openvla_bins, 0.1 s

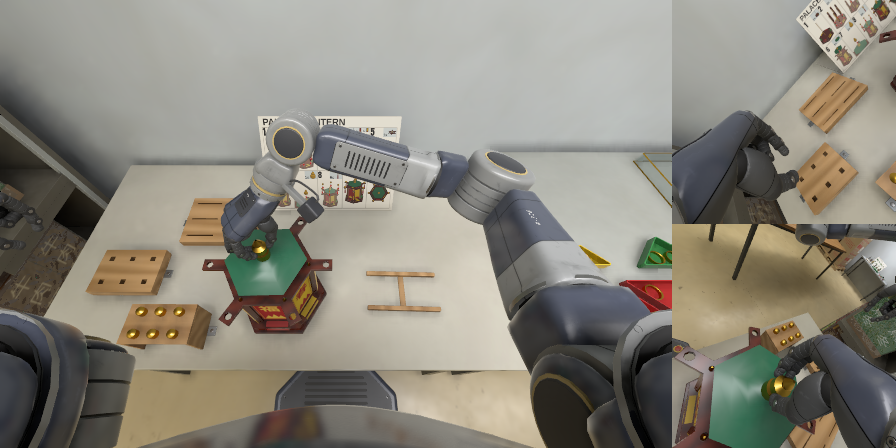R -148 45 515, 1 54 84, -87 42 -26, 20, tips 15 29 124, 24 63 125, 6 65 125, -10 43 56, -22 42 51. L -560 19 479, -1 54 84, -26 81 -52, 11, tips 15 -28 125, 15 -66 126, 6 -43 74, -10 -40 66, -21 -39 60. Base. Head 0 57. Camera 749, 0 -54 -84

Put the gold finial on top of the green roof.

128 128 128 128 147 158 14 128 128 128 128 128 128 128 128 128 128 128 128 128 128 128 128 128 128 128 128 128 28 128 128 128 128 128 128 128 128 128 128 128 128 128 128 128 128 128 128 128 128
